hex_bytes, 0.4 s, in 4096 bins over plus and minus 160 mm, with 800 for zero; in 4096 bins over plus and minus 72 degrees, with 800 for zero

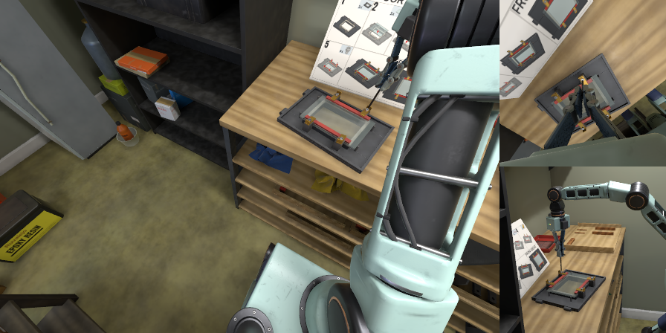R 381 360 505, -1 100 0, 47 0 -88, 4. Base. Head 30 58. Camera 1392, 0 85 53, 100 0 0

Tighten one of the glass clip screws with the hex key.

8087FB8037F28042C0FF5800800800800800
